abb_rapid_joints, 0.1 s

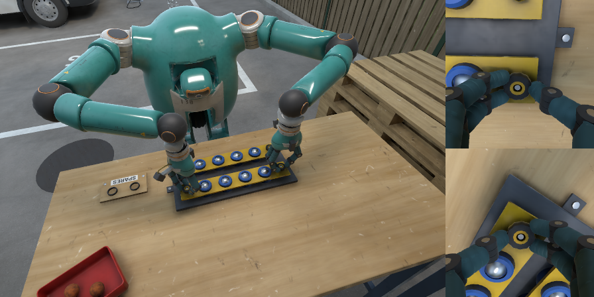R joints 91 48 -79 99 88 -82 -145, 463 -104 902, 0 -1 -100, -81 -58 0, 20, tips 0 -19 144, 12 18 146, -12 17 146. L joints 81 63 -71 105 -93 84 148, 460 207 904, 0 0 -100, 3 100 0, 19, tips 0 18 145, 12 -18 146, -12 -18 146. Torso joints 473. Base. Camera 924 -73 1493, -70 14 -70, 24 97 -5
T_ROB_R: MoveAbsJ [90.9,48.2,-78.9,99.2,88.4,-81.9,-145.4], vmax, fine, tool0;
T_ROB_R: g_MoveTo 19.5;
T_ROB_R: Set_thumb [0.0,-19.3,144.4];
T_ROB_R: Set_index [11.5,17.9,145.8];
T_ROB_R: Set_middle [-11.5,16.8,145.6];
T_ROB_L: MoveAbsJ [81.2,62.7,-70.7,104.7,-93.0,83.8,148.0], vmax, fine, tool0;
T_ROB_L: g_MoveTo 19.1;
T_ROB_L: Set_thumb [0.0,17.9,144.7];
T_ROB_L: Set_index [11.5,-18.3,146.4];
T_ROB_L: Set_middle [-11.5,-18.3,146.5];
Set_torso [473.2];
Set_base [0.0,0.0,0.0];

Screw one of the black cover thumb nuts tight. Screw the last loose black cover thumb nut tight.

T_ROB_R: MoveAbsJ [91.3,48.1,-79.6,98.9,89.0,-81.4,-121.1], vmax, fine, tool0;
T_ROB_R: g_MoveTo 4.8;
T_ROB_R: Set_thumb [0.0,4.5,133.1];
T_ROB_R: Set_index [11.5,-1.9,137.8];
T_ROB_R: Set_middle [-11.5,-0.4,138.3];
T_ROB_L: MoveAbsJ [81.4,62.5,-71.2,104.7,-93.3,83.7,123.7], vmax, fine, tool0;
T_ROB_L: g_MoveTo 4.2;
T_ROB_L: Set_thumb [0.0,-10.2,130.2];
T_ROB_L: Set_index [11.5,4.9,136.1];
T_ROB_L: Set_middle [-11.5,5.5,136.6];
Set_base [0.1,0.0,0.0];
